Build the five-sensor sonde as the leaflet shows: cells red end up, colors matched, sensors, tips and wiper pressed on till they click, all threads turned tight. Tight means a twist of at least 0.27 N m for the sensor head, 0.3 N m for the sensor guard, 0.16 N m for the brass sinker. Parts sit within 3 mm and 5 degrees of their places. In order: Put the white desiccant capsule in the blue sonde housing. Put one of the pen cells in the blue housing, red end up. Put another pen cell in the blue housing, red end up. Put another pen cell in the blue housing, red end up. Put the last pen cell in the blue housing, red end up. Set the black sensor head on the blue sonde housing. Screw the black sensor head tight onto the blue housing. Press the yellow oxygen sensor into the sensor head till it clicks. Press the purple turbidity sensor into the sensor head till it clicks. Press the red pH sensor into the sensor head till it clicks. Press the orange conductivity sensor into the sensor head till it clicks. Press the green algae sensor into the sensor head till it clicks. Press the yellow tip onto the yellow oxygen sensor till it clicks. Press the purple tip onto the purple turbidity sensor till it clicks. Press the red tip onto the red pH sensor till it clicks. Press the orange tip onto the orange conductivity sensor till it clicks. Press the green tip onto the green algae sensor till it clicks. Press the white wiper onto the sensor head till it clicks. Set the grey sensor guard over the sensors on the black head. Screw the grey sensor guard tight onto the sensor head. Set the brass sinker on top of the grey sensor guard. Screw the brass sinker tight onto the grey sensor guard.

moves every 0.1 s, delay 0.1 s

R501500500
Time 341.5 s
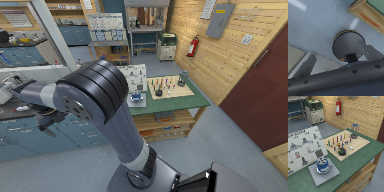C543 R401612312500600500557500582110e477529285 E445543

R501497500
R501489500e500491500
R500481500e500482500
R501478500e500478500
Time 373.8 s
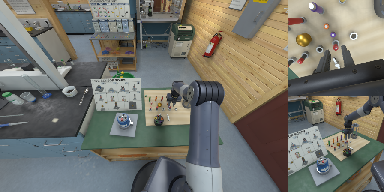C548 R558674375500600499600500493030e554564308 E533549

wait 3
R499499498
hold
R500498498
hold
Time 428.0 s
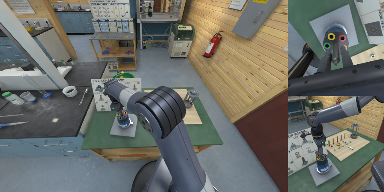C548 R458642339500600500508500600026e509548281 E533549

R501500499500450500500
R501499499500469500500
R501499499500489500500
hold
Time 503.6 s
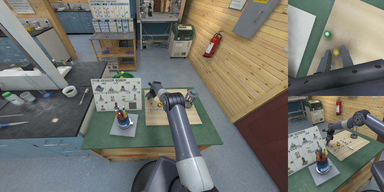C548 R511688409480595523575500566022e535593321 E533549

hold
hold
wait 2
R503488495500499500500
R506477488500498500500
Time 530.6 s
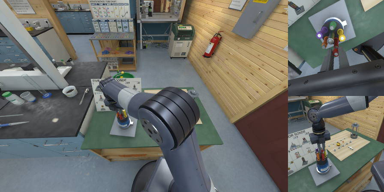C548 R458633332500600500597500477015e511543274 E533549

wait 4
R502500500
hold
hold
hold
R500500499
R500503499
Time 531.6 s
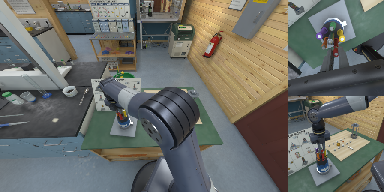C548 R458633332500600500597500477015e512543274 E533549

R501505499
R501505499
R501505499
R501506499
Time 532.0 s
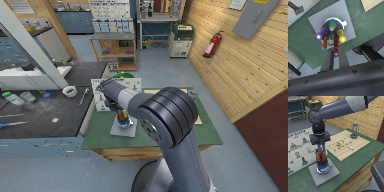C548 R458635332500600500597500477015e511543275 E533549

R500507499
R500507499
R500507498
R500508498
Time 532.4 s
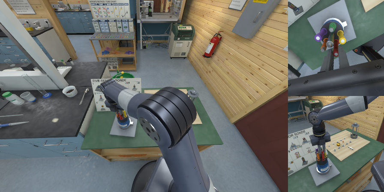C548 R458636332500600500597500477015e510544275 E533549

R500508499
R500507498
R500508498
R500509498
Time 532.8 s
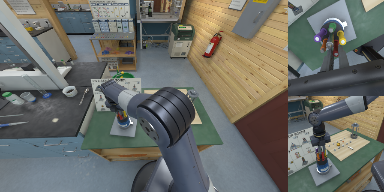C548 R458638332500600500597500477015e510544276 E533549

R500499499
hold
hold
R500500499
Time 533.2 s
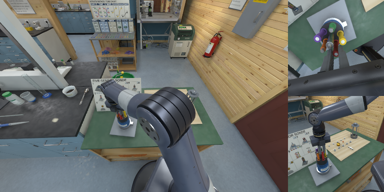C548 R458637332500600500597500477015e510544276 E533549

hold
hold
R500498498
R500497498
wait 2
R500498499500500500510
R500499499
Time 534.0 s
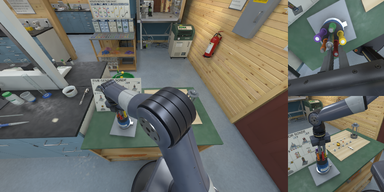C548 R458637332500600500597500477015e511544275 E533549

hold
hold
R501500499
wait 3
R501487499
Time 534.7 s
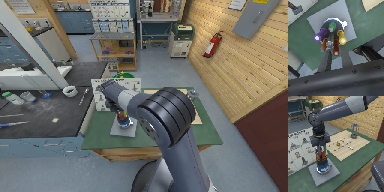C548 R458637332500600500597500477025e510544275 E533549

R503476501500500500508
R513474507
R526479514
R537491521
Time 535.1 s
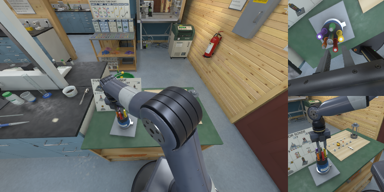C548 R460630333500600500597500477033e513542274 E533549

R544504524
R546512526
R546515526
R545517525500500500500
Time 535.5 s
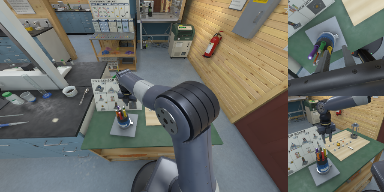C548 R478630344500600500597500477033e521541277 E533549

R545518525
R545518525
R545518525
R545517525
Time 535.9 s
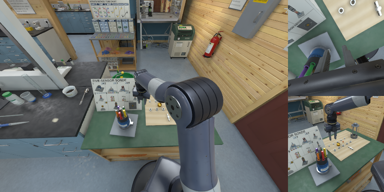C548 R497638355500600500597500477033e527543285 E533549

R545518524
R544517524
R545518525
R544518525
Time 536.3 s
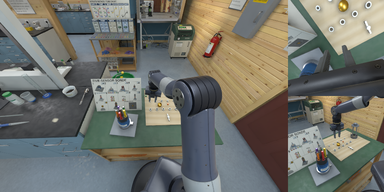C548 R517646367500600500597500477033e535549294 E533549

R544519524
R543520524
R542522523
R540526522
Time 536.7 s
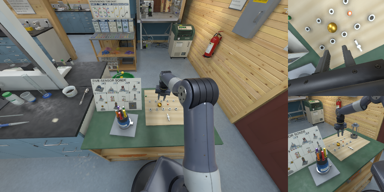C548 R536655378500600500597500477033e543557304 E533549

R537530520
R532537517
R525540513
R515538508
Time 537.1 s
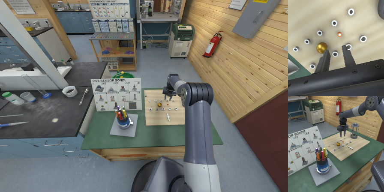C548 R552669388500600499597500477033e551571313 E533549

R507532503
R502519499
hold
R500499499
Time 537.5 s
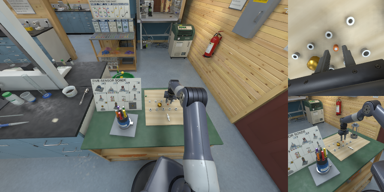C548 R556683390500600500597500477033e553581318 E533549

hold
hold
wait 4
R499498498
hold
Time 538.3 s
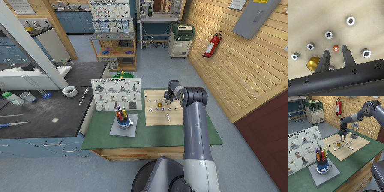C548 R556683390500600500597500477033e553581318 E533549

R500499499
hold
R501500499
R501505499
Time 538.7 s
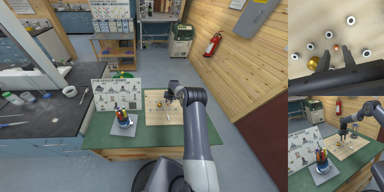C548 R556683390500600500597500477033e553580318 E533549

R501512499
R501514499
R500512498
R500507498
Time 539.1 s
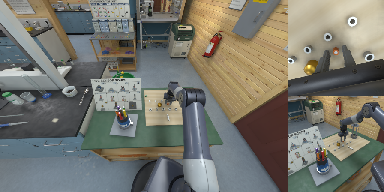C548 R557688390500600500597500477033e553583319 E533549

hold
hold
R500499499500500500467
hold
hold
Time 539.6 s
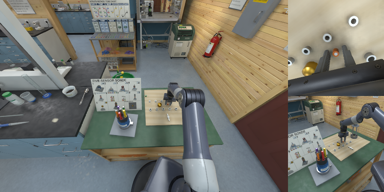C548 R556689390500600500597500477031e553584319 E533549

hold
hold
hold
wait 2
R500487499500502500500
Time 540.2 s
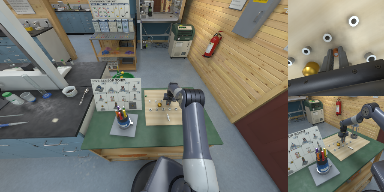C548 R556689390500600500597500477015e553584319 E533549

R499474498500504500500
R495462497500506500500
R491456494500509500500
R484454490500510500500
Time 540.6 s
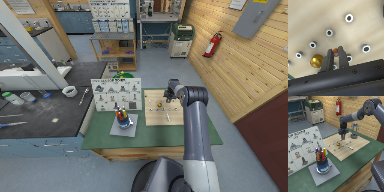C548 R555677389500600500595500470014e552578317 E533549

R476456487500511500500
R469460484500511500500
R465464482500511500500
R463470480500510501500
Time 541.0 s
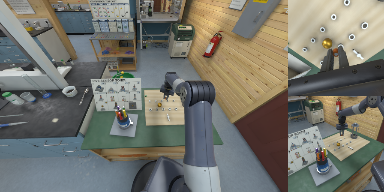C548 R543659384501600501589500455015e547564309 E533549

R460473478500511501500
R458477477499511500500
R456480477499510500500
R456482477500510500500
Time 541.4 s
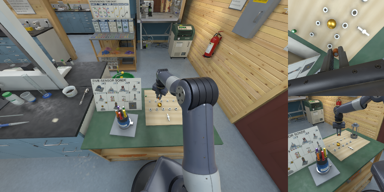C548 R525648374500600500580500441015e539554300 E533549

R456483477500511500500
R456483477500511501500
R456482477500511501500
R457482477500511500500
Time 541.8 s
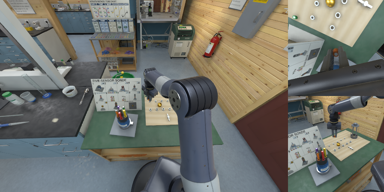C548 R506640364500600500569500428014e531548292 E533549

R456483477500510500500
R456483477500510501500
R456483477500511501500
R456482477500511500500
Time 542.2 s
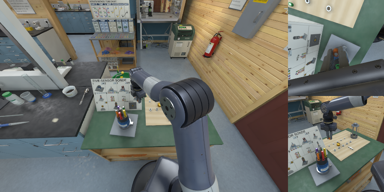C548 R486633354500600500557500418014e524544285 E533549

R456483477500511500500
R456485477500511501500
R456488477500510501500
R456495477500510500500
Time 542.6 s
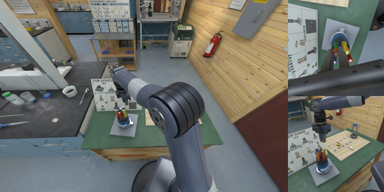C548 R467626344500600500542500409015e516544280 E533549

R459503478500510500500
R473515486500508501500
R488523493500505501500
R497517498
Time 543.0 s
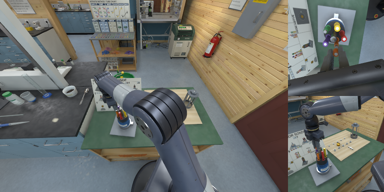C548 R452630337500600500530500404015e508547278 E533549

R500506499
hold
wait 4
R502500500
hold
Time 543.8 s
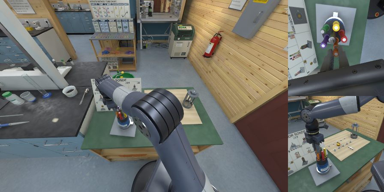C548 R451633336500600500529500404014e507548278 E533549

hold
hold
R501500500
R501503500
R501505499
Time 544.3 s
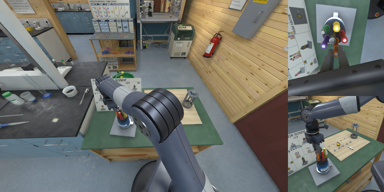C548 R452634337500600500529500404014e507548279 E533549

R501505499
R501505499
R501505499
R500507500
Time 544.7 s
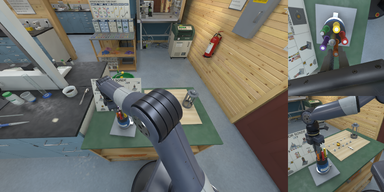C548 R452636337500600500529500404014e506548279 E533549

R500507500
R500507500
R500507500
R500508499
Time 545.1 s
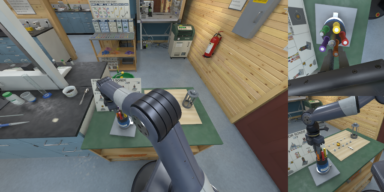C548 R451637337500600500529500404014e506549280 E533549

R500507499
R500507500
R500509500
R501500500
R500499500
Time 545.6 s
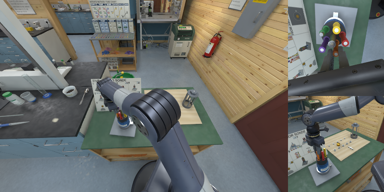C548 R451638337500600500529500404015e506549280 E533549

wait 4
R500498500
R500497500
hold
hold
R500497500500500500510
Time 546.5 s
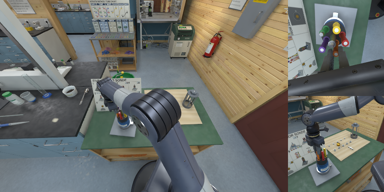C548 R452638337500600500529500404014e506549279 E533549

hold
R500498499
hold
hold
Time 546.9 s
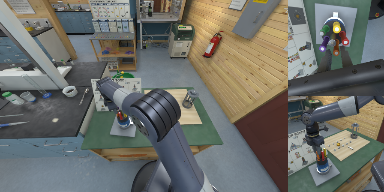C548 R451637337500600500529500404024e506549279 E533549

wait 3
R501488500
R502474500501498500508
R503462500501491499500
R505455501501484497500
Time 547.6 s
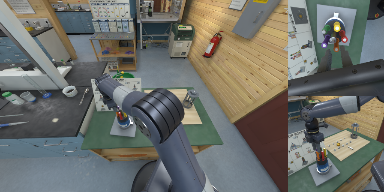C548 R452630337500600500532500405029e507548278 E533549

R513453504502479495500
R522454508503477495500
R535469514503477496500
R545488518503477496500
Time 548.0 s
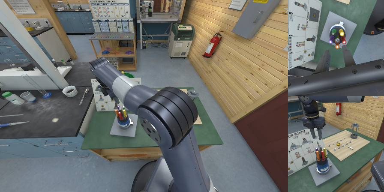C548 R459610340506600505560501420032e511543275 E533549

R548507520503477496500
R547520520504476496500
R545527519504476497500
R544530518505476497500
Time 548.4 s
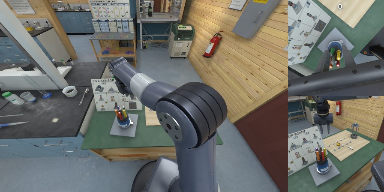C548 R479615349508599513585500447032e520539273 E533549

R542531517505477497500
R541532517505477498500
R541531517505476499500
R540530517505477499500
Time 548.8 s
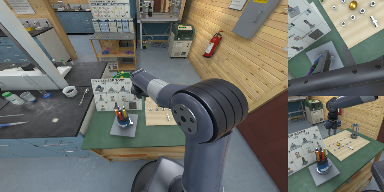C548 R497629357504597523598500480032e528537275 E533549

R538532520506477500500
R535533523506476500500
R528533528505476500500
R520534534505477501500
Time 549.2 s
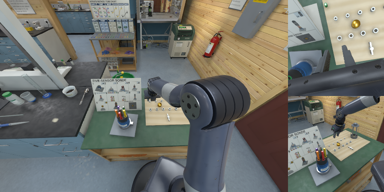C548 R513644367495595530599500516032e534539281 E533549

R510533540505477502500
R502531543505476502500
R493528544505476502500
R485525545505476503500
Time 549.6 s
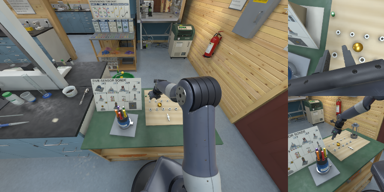C548 R516658385481593533587501549032e538551297 E533549

R480523545505477504500
R480522544505477504500
R481522541504478504500
R481522537503479504500
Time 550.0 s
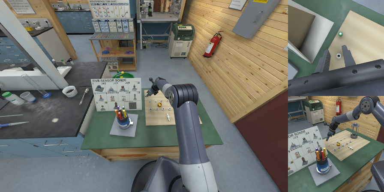C548 R508669405465589529565500576032e538572313 E533549

R485525526503483503500
R490527515502487503500
R494518506501492502500
R498507501
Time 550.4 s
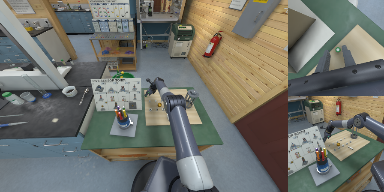C548 R503681415455587522545500589032e539599323 E533549

R499500499
R500499499
hold
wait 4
R499498498
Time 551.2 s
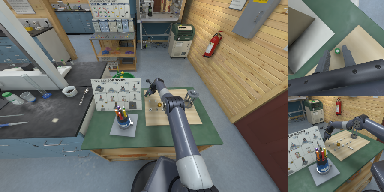C548 R502682416455587522544500590032e539603324 E533549

hold
hold
hold
R500505500
R499511502
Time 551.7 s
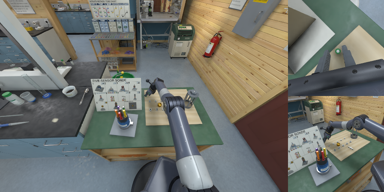C548 R502681416455587522544500590032e538603323 E533549

R499514501
R500512500
R500506499
R500501499
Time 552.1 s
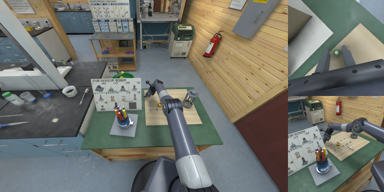C548 R502687417455587522544500590032e538609324 E533549

hold
R501499499500500500468
hold
hold
